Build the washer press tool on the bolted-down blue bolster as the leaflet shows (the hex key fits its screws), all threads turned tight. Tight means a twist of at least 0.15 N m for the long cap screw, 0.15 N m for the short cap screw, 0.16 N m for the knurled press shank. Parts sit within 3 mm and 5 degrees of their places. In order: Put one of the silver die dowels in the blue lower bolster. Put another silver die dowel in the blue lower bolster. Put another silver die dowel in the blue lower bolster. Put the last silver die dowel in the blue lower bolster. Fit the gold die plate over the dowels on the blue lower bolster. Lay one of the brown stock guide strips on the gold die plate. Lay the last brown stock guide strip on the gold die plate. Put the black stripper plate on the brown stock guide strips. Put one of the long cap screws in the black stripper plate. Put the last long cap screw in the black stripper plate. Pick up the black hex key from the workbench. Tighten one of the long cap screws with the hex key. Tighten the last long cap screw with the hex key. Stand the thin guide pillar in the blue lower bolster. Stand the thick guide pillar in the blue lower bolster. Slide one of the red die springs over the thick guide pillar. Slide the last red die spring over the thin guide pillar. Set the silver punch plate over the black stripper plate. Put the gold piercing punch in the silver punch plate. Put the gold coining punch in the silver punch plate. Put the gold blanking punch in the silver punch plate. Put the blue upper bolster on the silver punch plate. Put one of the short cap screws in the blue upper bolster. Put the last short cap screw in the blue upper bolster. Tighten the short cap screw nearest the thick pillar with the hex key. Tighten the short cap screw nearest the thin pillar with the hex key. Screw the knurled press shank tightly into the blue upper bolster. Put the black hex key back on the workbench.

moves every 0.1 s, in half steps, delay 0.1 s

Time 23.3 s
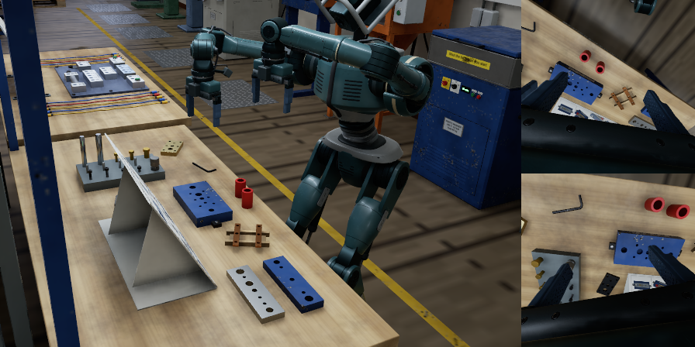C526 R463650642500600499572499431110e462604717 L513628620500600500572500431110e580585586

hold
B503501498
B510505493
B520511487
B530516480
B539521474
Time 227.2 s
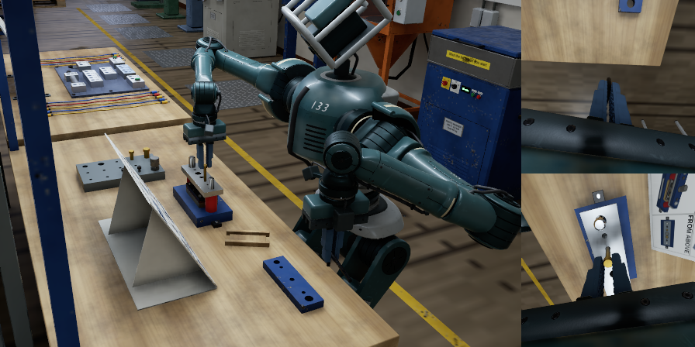C526 R468670598500600499411500455013e464603673 L540648460500600500596500528005e610622455

hold
R500514500
R498530500
R498538500
R498538500
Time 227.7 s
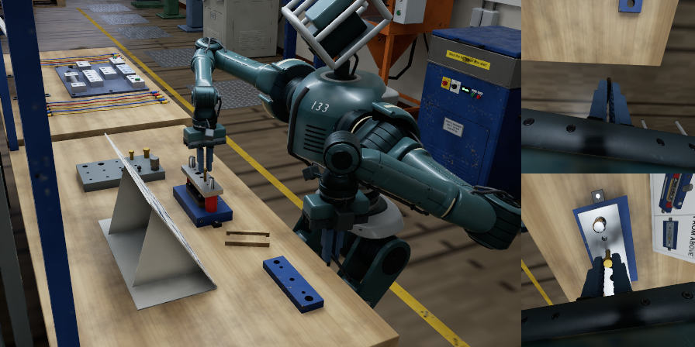C526 R468674598501600499411500455013e463605672 L540648460500600500596500528005e610622455

R500534500
R500528500
R498514500
R498506500
hold
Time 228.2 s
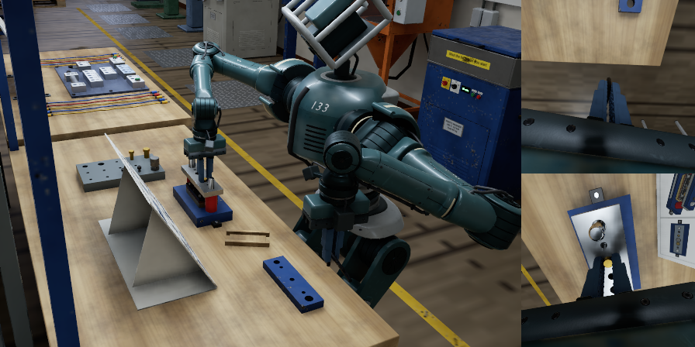C526 R469680598500600499411500455013e463607671 L540648460500600500596500528005e610622455

hold
R498506500500500502514
hold
hold
hold
hold
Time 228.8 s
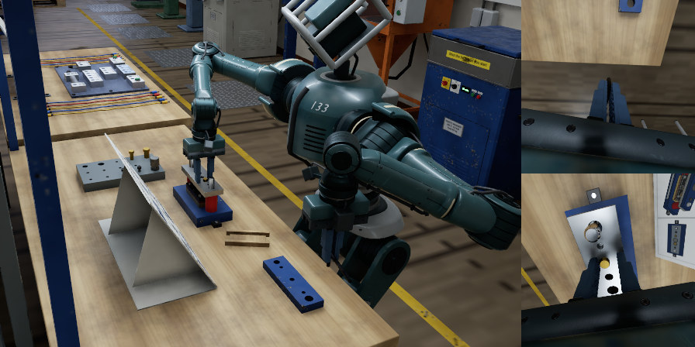C526 R468680597499600498411498455026e462607671 L540648459500600500596500528005e610622455

hold
R506494503
R504472503
R487452510500500500509
R461446523
R432460539500500498500
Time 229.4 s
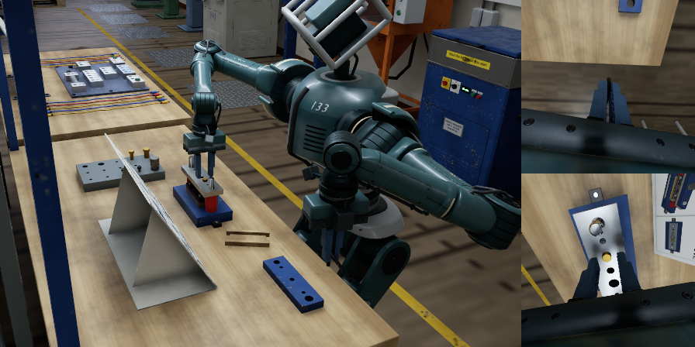C526 R466673599499600499411499455033e466606675 L540648459500600500596500528005e610622455

R408486554e533506539
R394506564
R393514572
R399516577
R402516584502502500500
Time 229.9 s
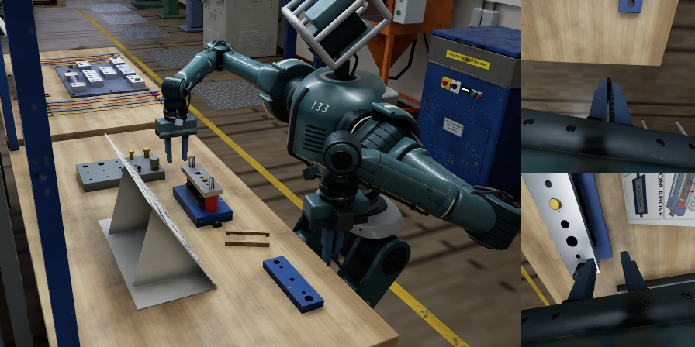C526 R441672615500600499411500455036e473610684 L540648460500600500596500528005e610622455

R407516588
R411518593
R414518597
R420516602e504500503
R425516605
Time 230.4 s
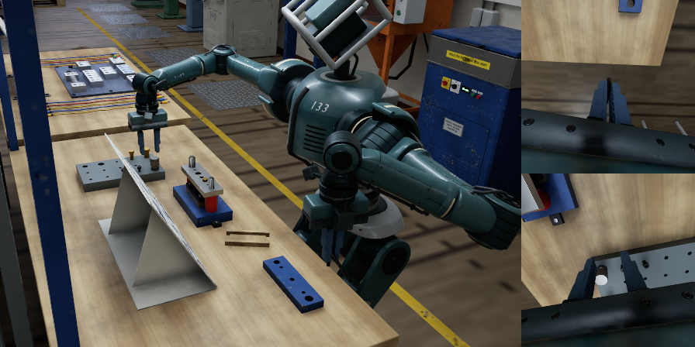C526 R417676639501600499410500456036e475612686 L540648460500600500596500528005e610622455

R429516609
R435520608502502502500
R442520603
R455524581
R473532547
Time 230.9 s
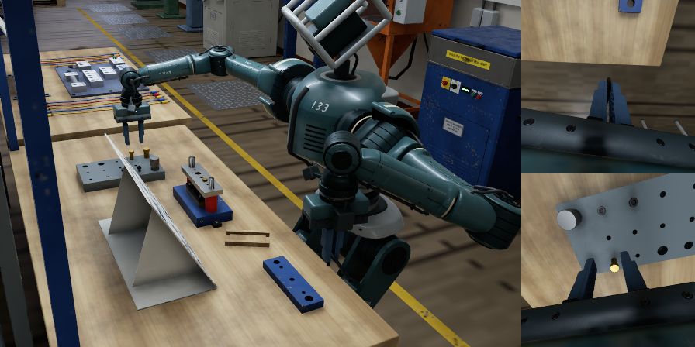C526 R400680667500600500410500456036e472613684 L540648460500600500596500528005e610622455

R485528520
R495514507
hold
hold
hold
